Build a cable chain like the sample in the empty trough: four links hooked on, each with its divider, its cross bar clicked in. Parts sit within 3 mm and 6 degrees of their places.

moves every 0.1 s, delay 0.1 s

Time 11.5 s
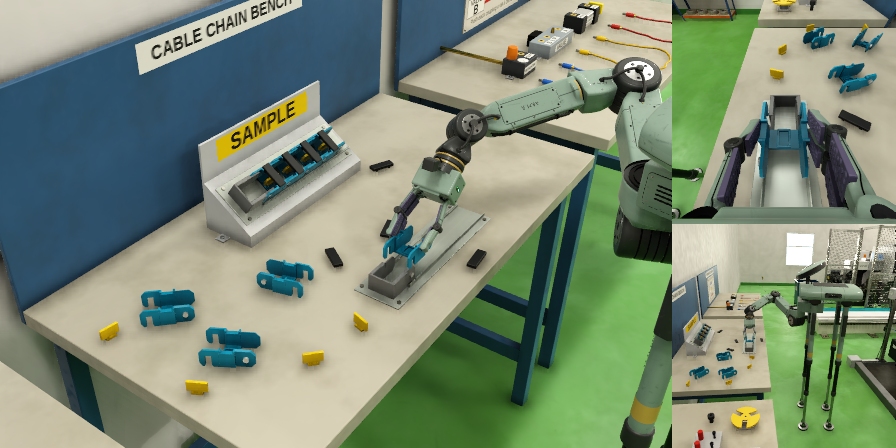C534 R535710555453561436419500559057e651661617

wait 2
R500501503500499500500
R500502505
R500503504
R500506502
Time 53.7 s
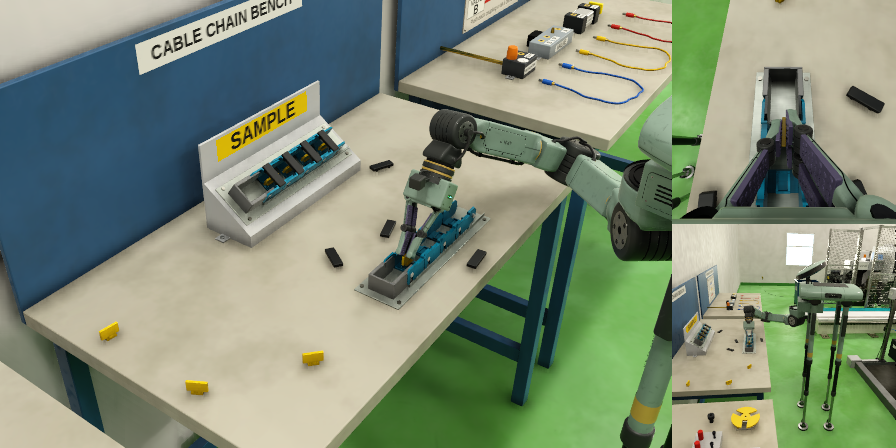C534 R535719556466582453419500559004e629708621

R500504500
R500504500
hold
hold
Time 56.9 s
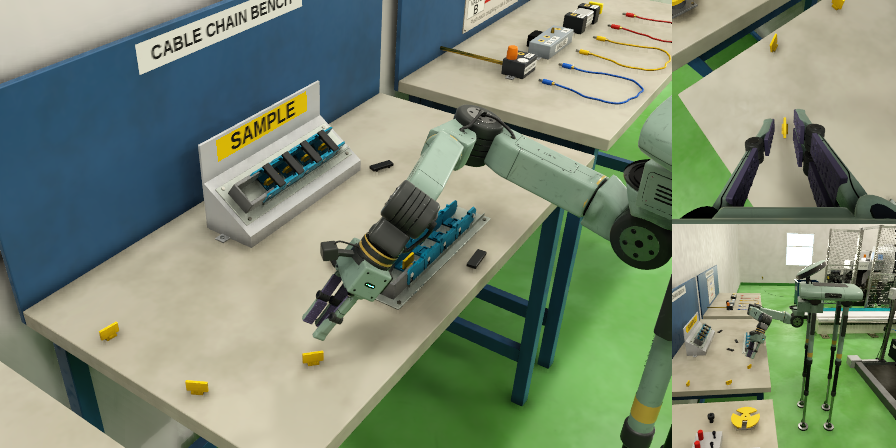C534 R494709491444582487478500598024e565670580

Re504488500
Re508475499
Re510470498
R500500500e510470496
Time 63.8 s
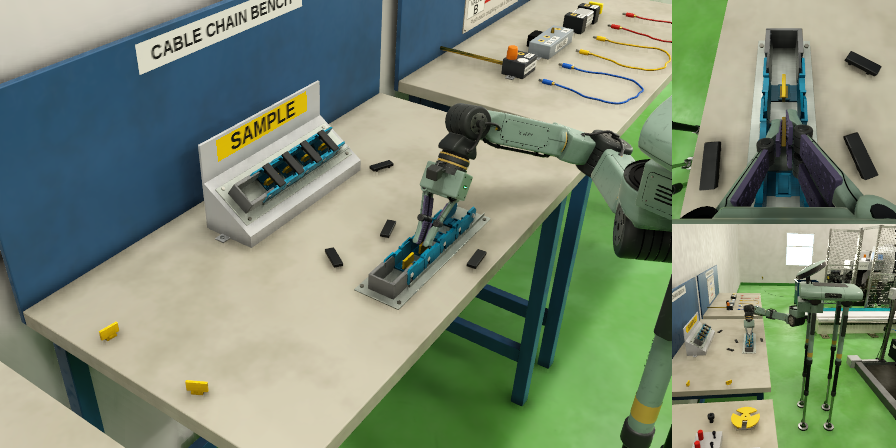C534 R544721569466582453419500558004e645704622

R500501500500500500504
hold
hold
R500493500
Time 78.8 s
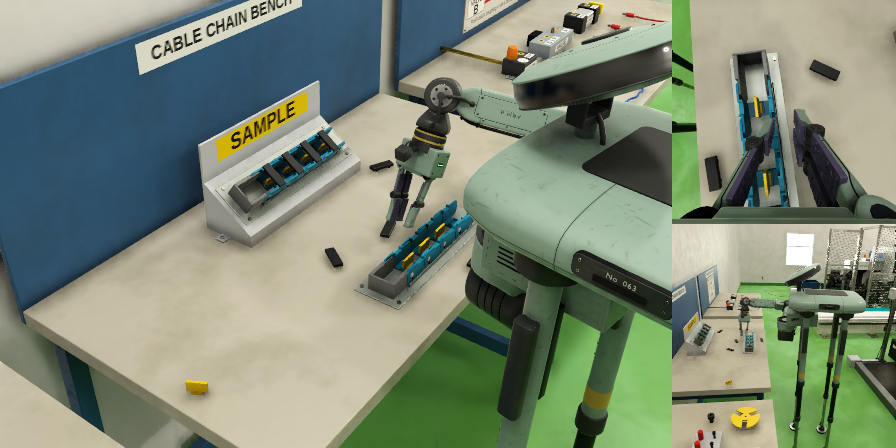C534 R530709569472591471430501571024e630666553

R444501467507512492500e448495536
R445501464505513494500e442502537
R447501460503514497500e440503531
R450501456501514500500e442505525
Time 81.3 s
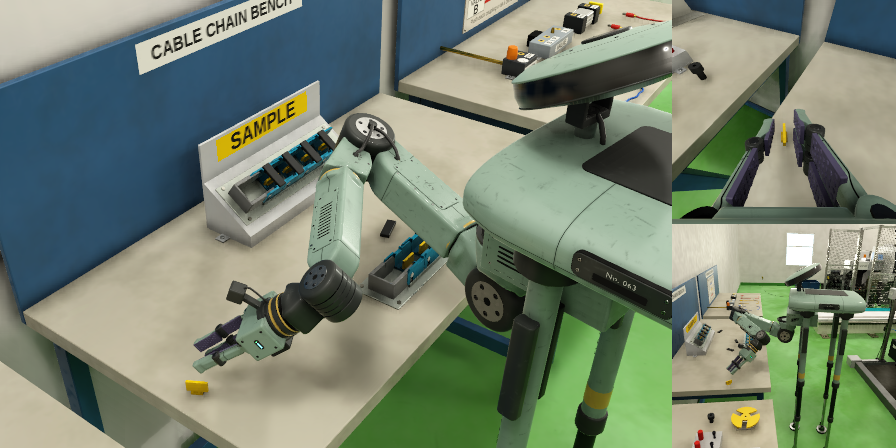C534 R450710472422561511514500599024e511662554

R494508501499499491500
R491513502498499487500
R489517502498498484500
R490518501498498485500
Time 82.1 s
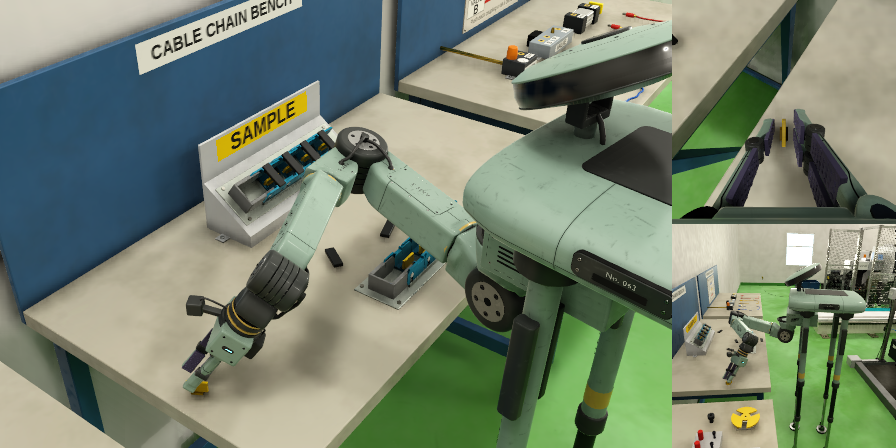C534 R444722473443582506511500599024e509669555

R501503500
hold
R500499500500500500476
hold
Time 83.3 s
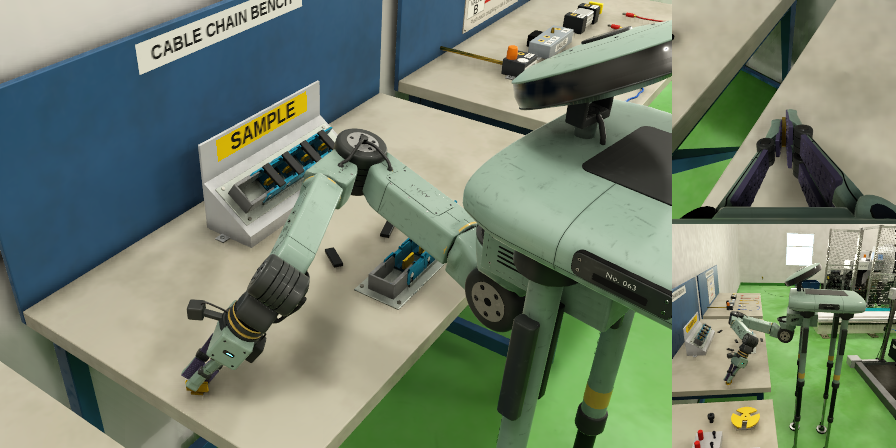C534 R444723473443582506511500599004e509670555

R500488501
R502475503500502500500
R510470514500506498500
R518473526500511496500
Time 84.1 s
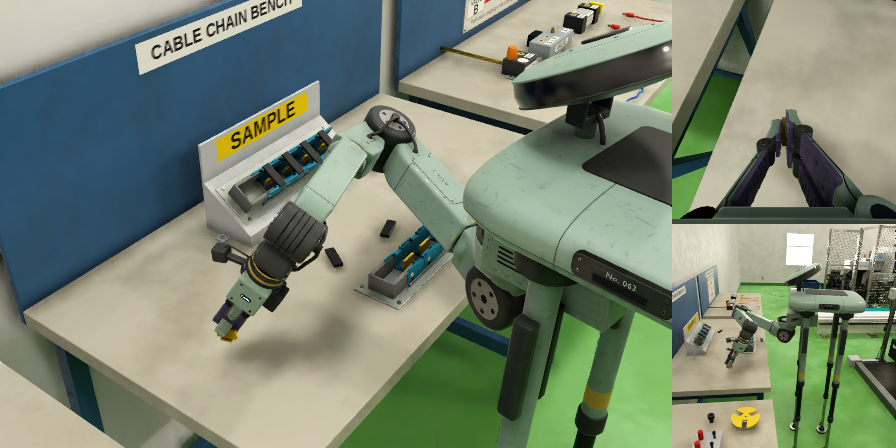C534 R457708492453586518538501592004e521662562

R537499554497524493500e541503522
R539500554496524494500e546506522
R540501553497524495500e548506519
R541500552497525496500e556494513
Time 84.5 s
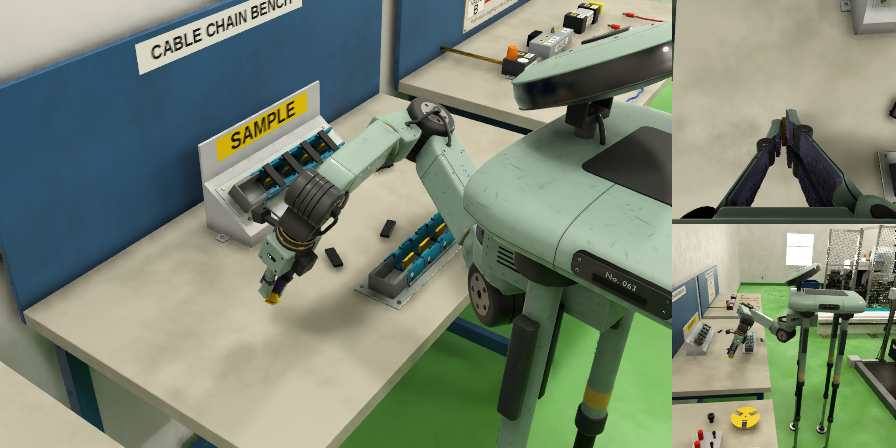C534 R473707515468591527567501574004e539663572

R542500550498524497500e563487508
R544500549498524497500
R545501548499524498500
R545501546500524499500e562495495
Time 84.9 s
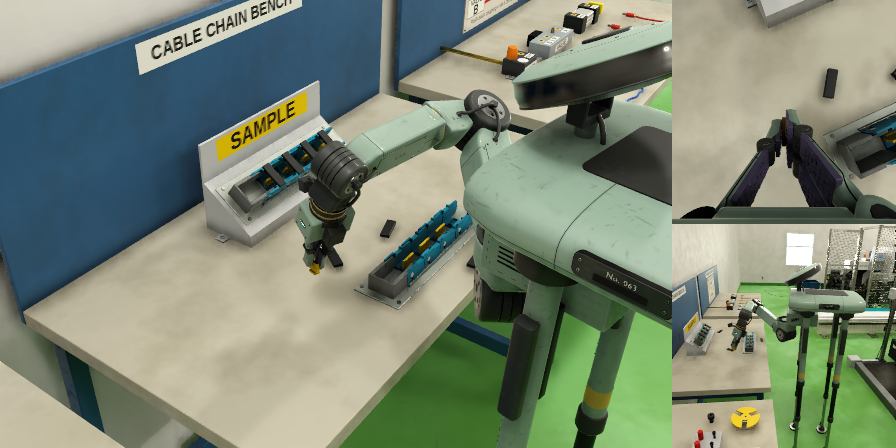C534 R491707536482593533589501546004e565661576

R547500545502523500500e565488487
R549499544503523500500
R550500543504523500500
R550500542504523499500
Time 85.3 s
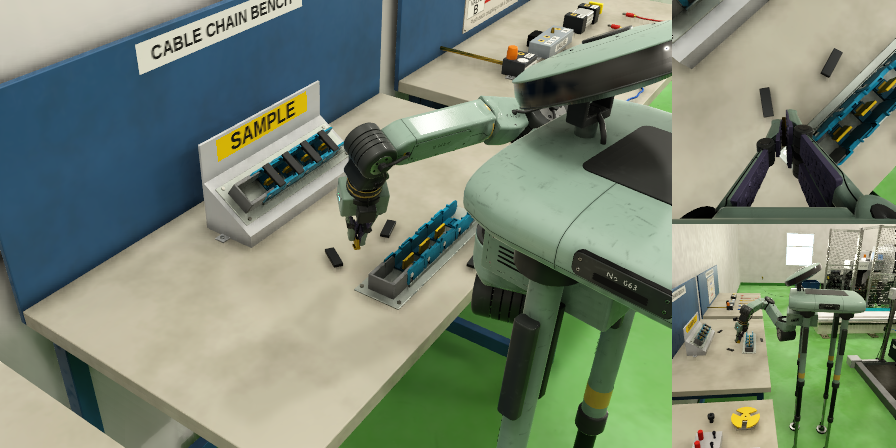C534 R512707556494592539599501513004e593659573

R550499540505523499500e550490472
R552499539507522499500e547486467
R552500538507522498500e539493471
R551501538507522498500
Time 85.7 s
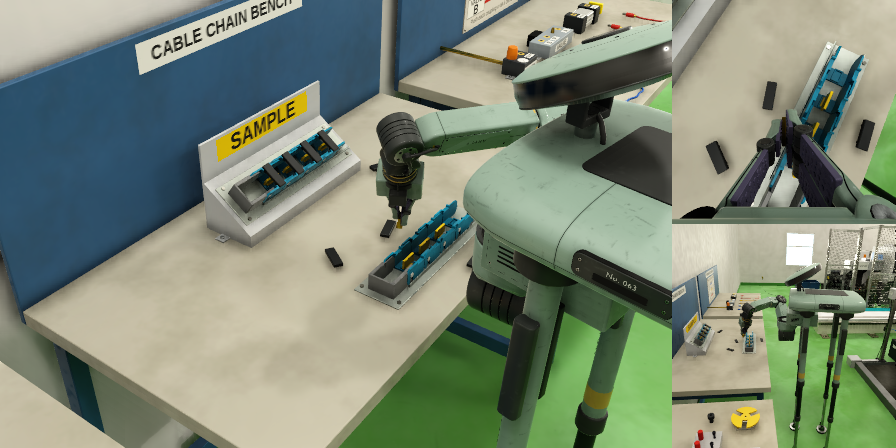C534 R534707573509588546598500480004e615657561

R548501535506520498500
R546502533506519497500
R539504528505516497500
R530505523504513498500
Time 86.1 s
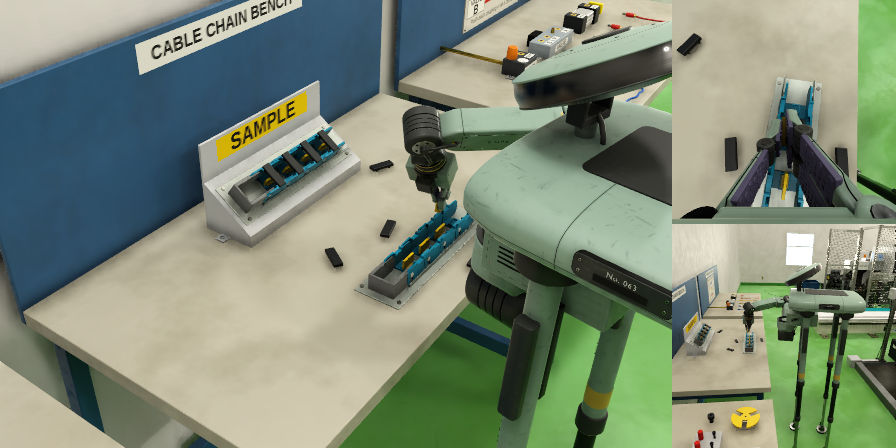C534 R555708588526584547588500452004e628658552

R519509515503509498500
R511513509502505499500
R504518504
R501520500
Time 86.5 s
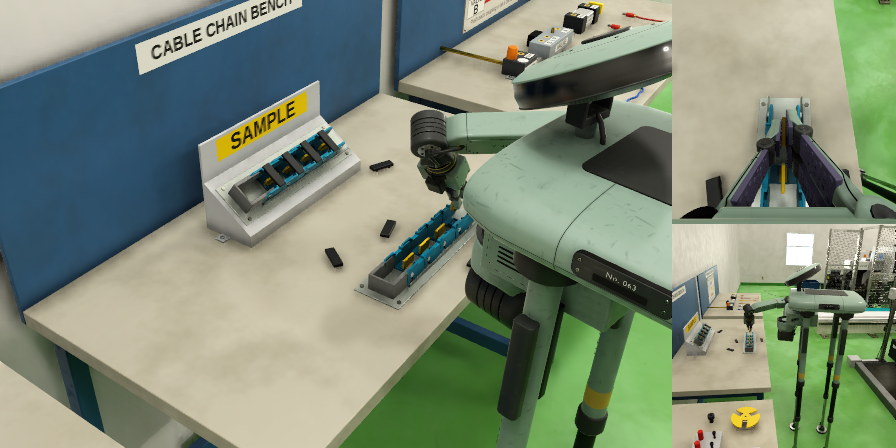C534 R562712594533582547582500442004e631659549

R499513499500500500500
hold
R500500500
hold
hold
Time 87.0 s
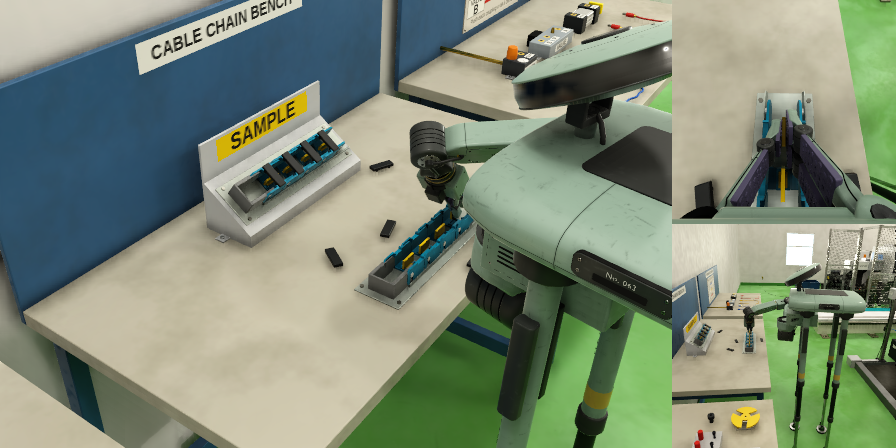C534 R562717593533582547582500442004e631661550

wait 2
R500502501
R501505501500501500500
R500506500
R500505500
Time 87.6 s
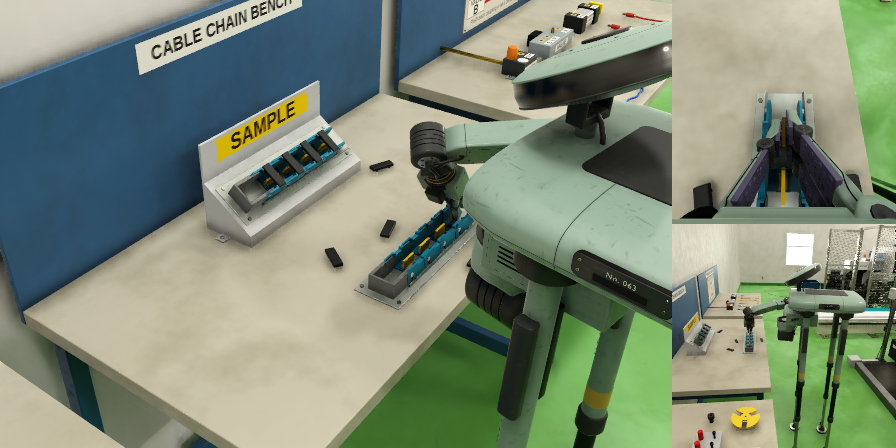C534 R562718594533582546581500442004e631661550

R500505500
R500505500
R500504500
R500503500
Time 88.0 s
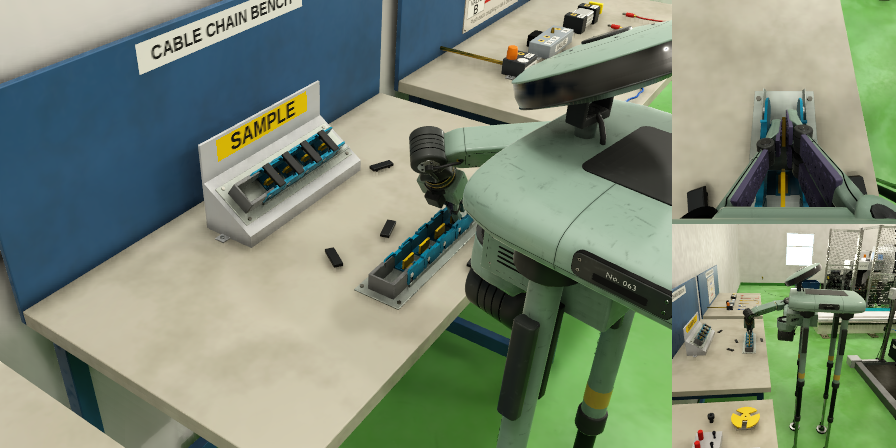C534 R562720594534582546581500441004e631662551

R500502500
hold
hold
R500501500500500500510
R500501500500500500504
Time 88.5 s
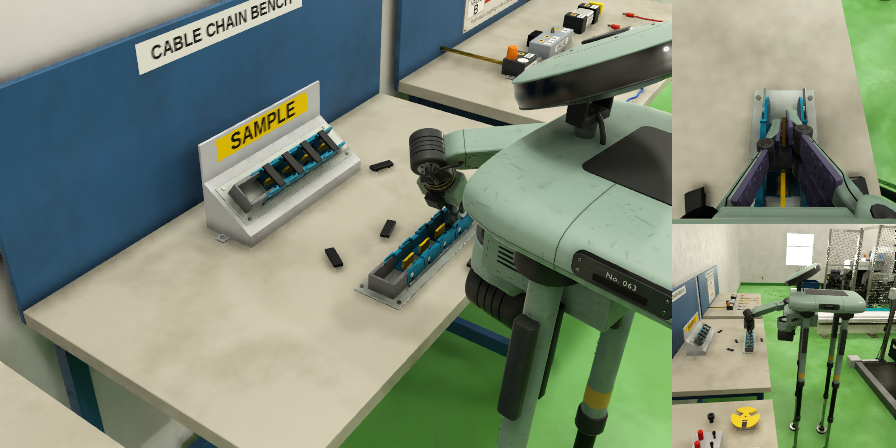C534 R562721594534582547581500441004e631662551

hold
hold
R500494500
R500483500
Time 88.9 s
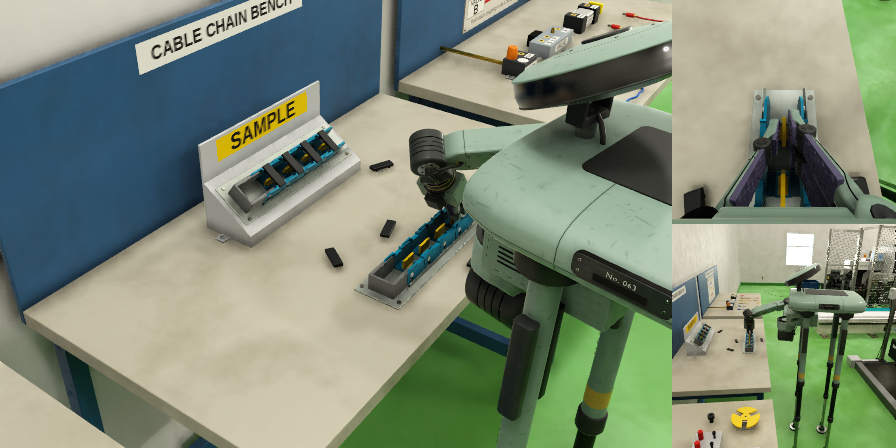C534 R562721594534582546581500441010e631662551

R499477502500499500500
R497479505500497500500
R494484512501493499540
R489489521503488498540
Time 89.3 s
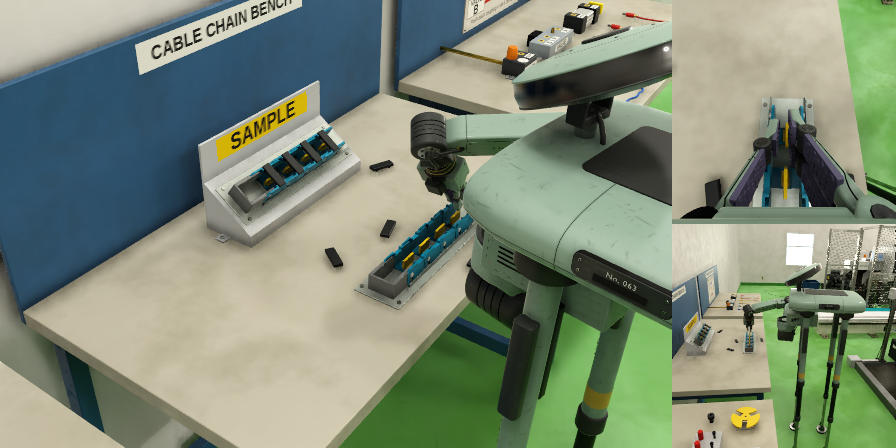C534 R561712595532582548583500444010e631659549

R484492529504484498540
R481495534505480498540
R479498538506477498540
R476499542507474498540
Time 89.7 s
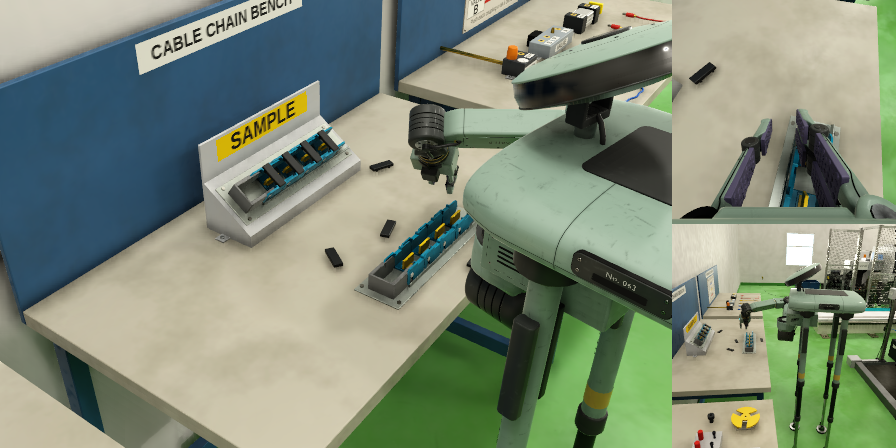C534 R554709608521578559595500467035e630660551

R475500543507474499533
R475501544507473500500
R475501543508473501500
R475501543508473502500
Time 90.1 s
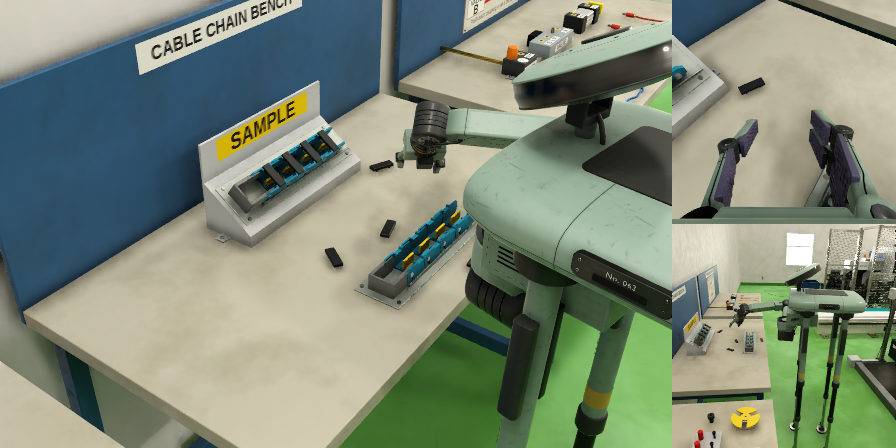C534 R544709627497572570600499505071e630666553

R476501542507474502500
R477501540507475503500
R481501531506480503500
R486501524504485503500
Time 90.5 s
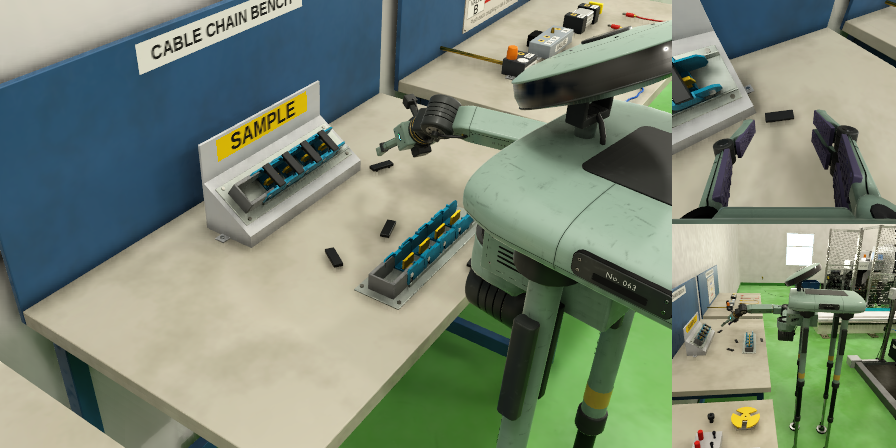C534 R533709644469564570591500541072e631676556

R492500514503491502500
hold
R499500501
hold
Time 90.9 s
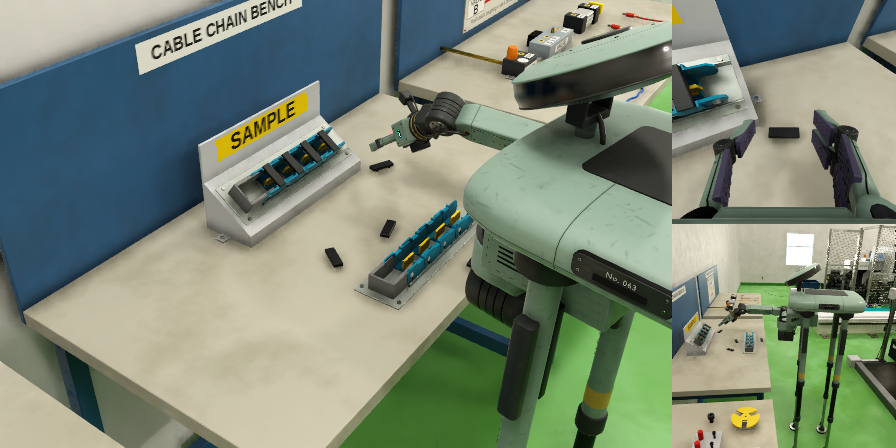C534 R531709650460562568586500551072e630681558

hold
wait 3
R499502501495500497500
R499505503491500494500
R497507505486500492500
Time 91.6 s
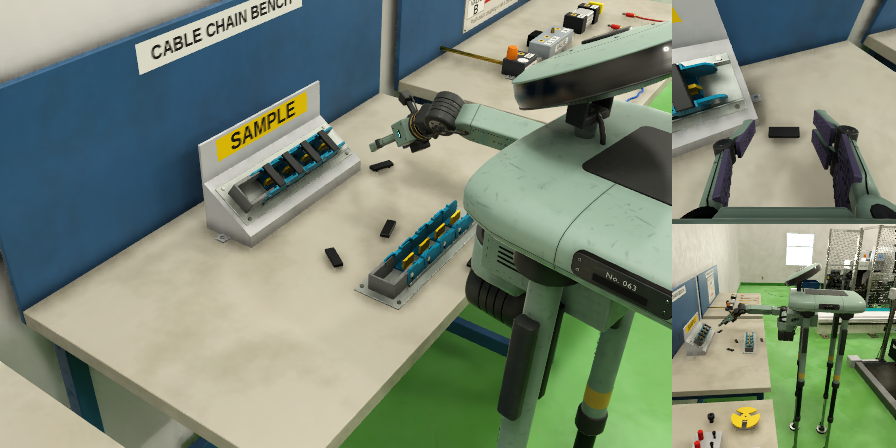C534 R530710650461564566586500551072e629680559

R497509506482500490500
R496509506480500488500
R496510506479500487500
R496511506477500486500
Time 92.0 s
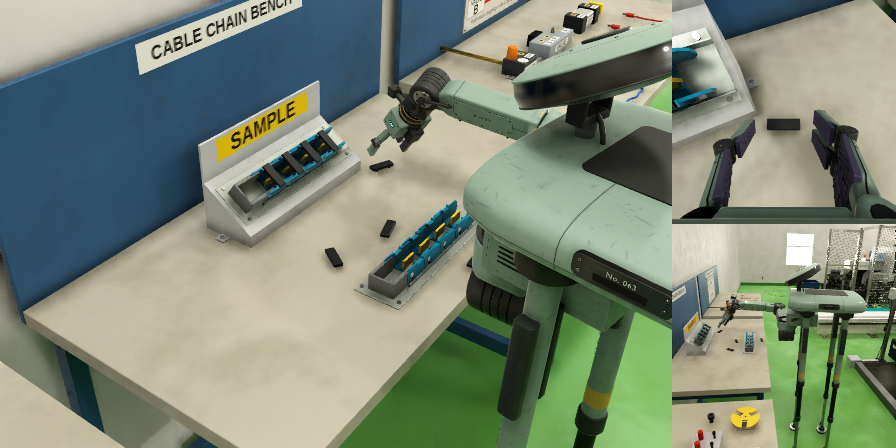C534 R529714652472583548586500551072e616673566

R496511506478500487500
R496511506479500487500
R497512506481500488500
R497511505485500490500
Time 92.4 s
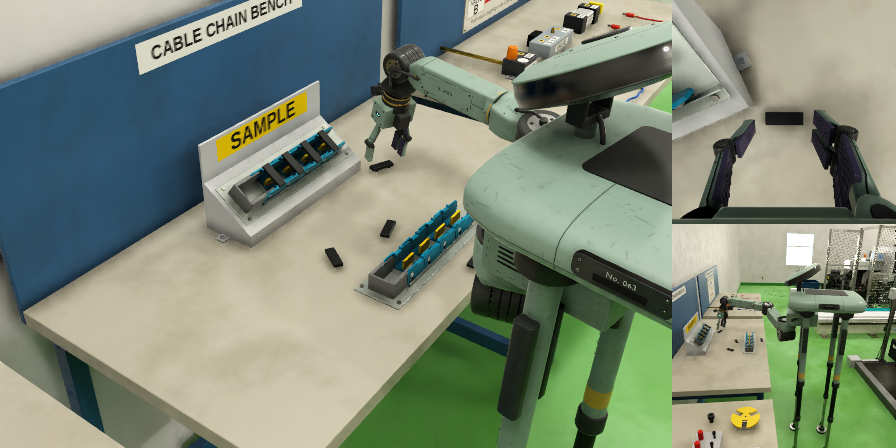C534 R528718655489598517586501551072e592671576

R498511503490500493500
R500512502495500496500
R501513501498500498473
R500508501
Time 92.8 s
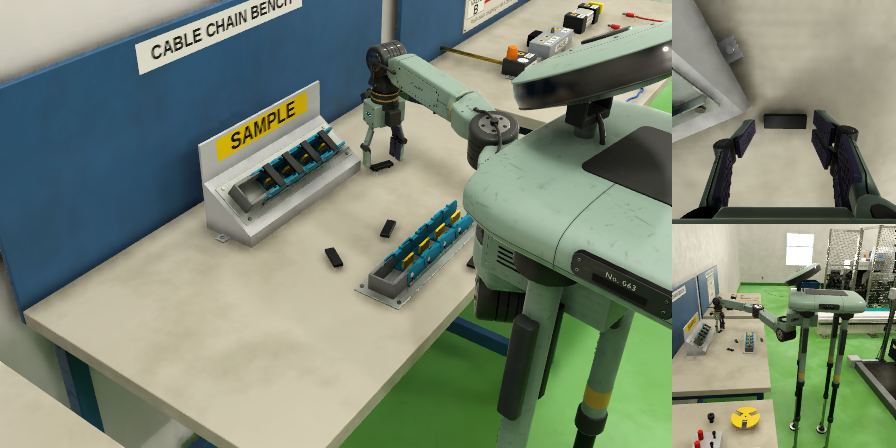C534 R527723656499600500586501551072e574673580

hold
R500500500
hold
hold
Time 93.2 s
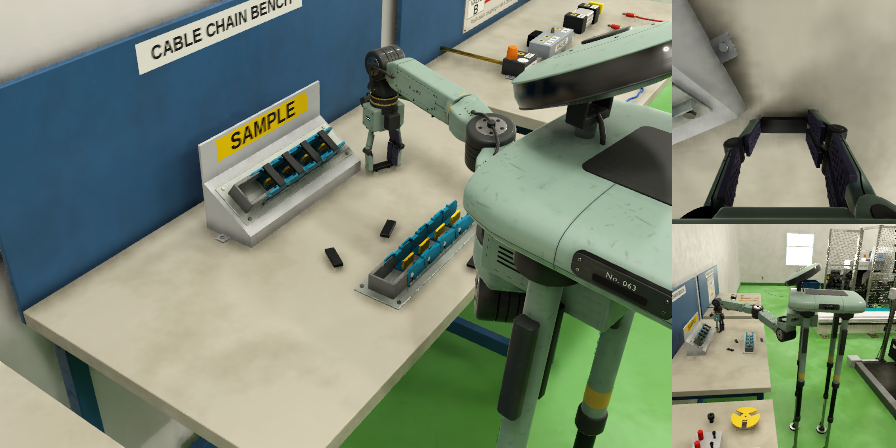C534 R526725656500600499586500551058e573674580

hold
hold
hold
hold
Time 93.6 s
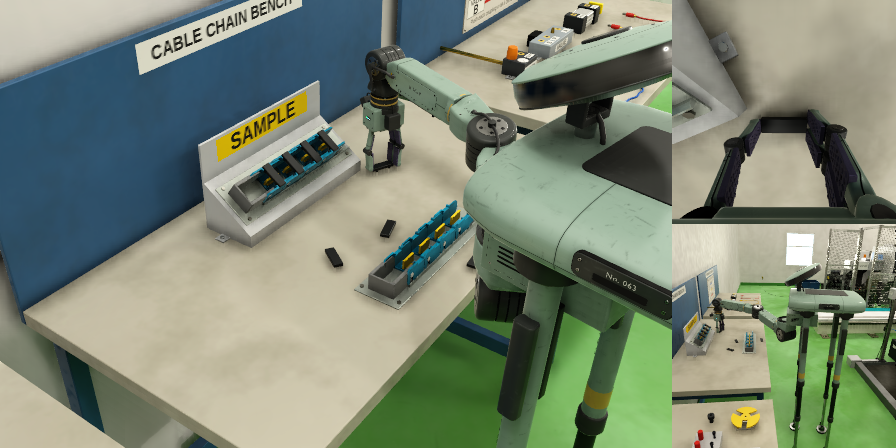C534 R527725656500600499586500551057e574674580

R502489499
R505478497
R512473491
R517474485500501500500
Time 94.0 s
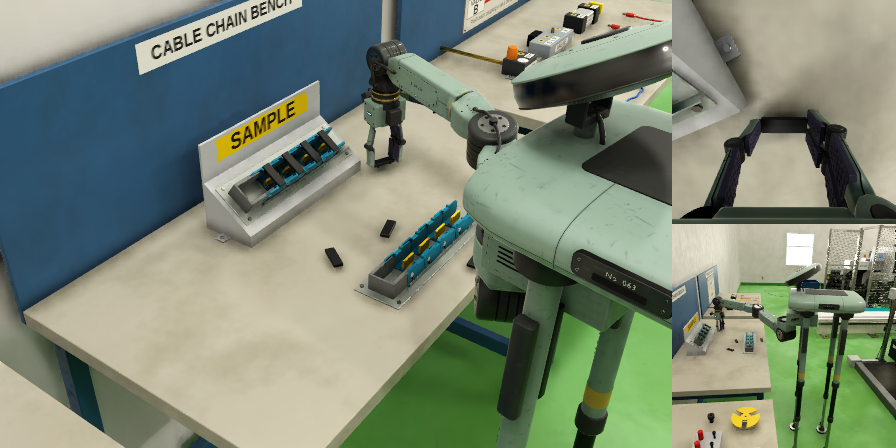C534 R528721656500600500586500551057e574672580

R517478477500504500500
R513484467499508500500
R508490454499514500500
R505493443499519500500
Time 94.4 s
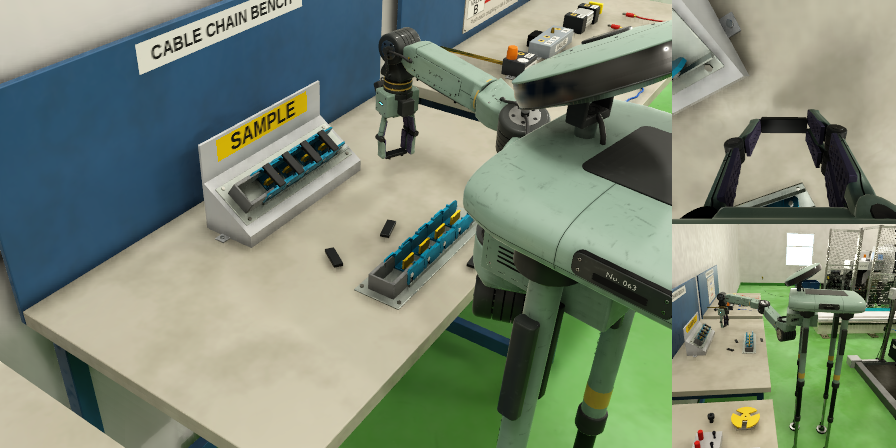C534 R534711646500600501589500546057e589665576

R503496436499522500500
R501498436498522500500
R499499435498523500500
R499499436498523500500e527497483
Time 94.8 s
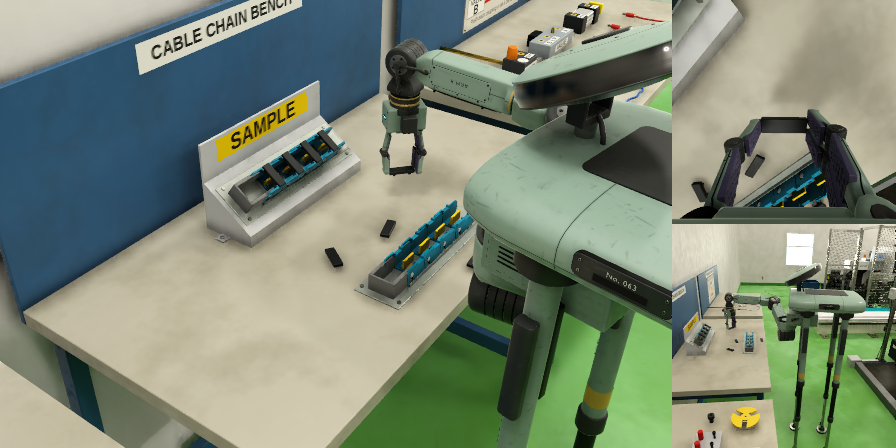C534 R535710620500600501599499517057e608659566

R499499435498523501500e525500484
R499500435498523501500e521503487
R499499436498523500500e518503489
R499500437499522500500e514499488
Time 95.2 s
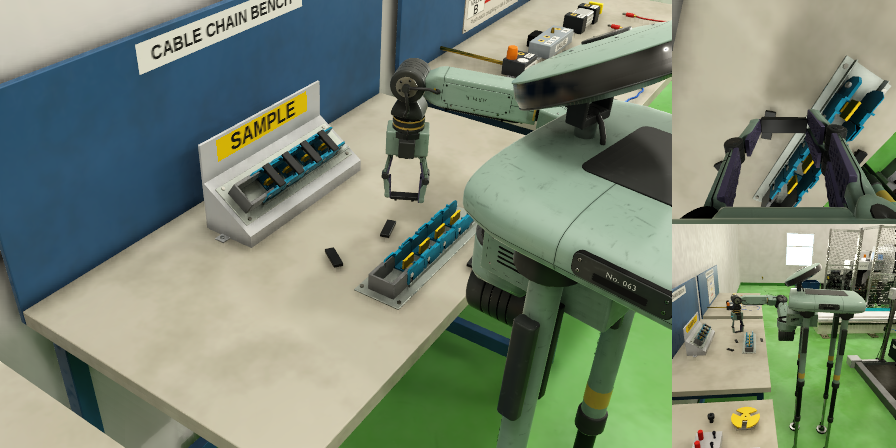C534 R535709592500600501599500483057e619657559

R499501440499521500500e511504493
R499501446498519500500e507502495
R499502454498517500500e505494493
R499504463499513500500e502498497
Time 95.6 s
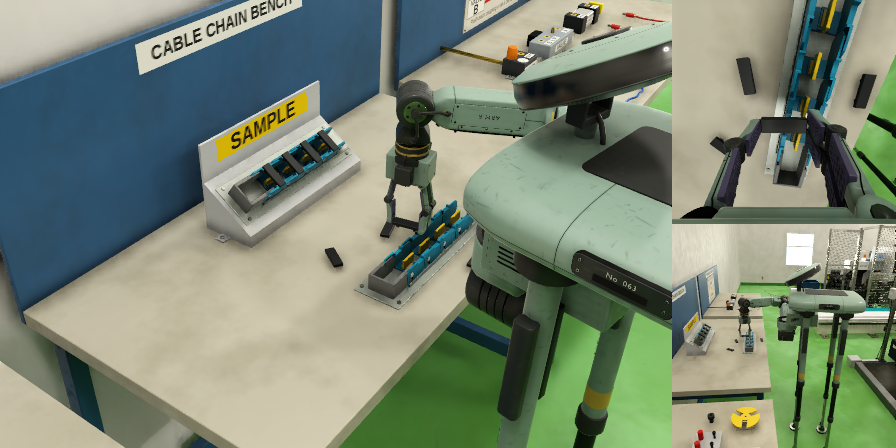C534 R535709567500600501589500454057e624658555

R499506477499508500500e501510505
R499509487499505500500e500514508
hold
R500502498
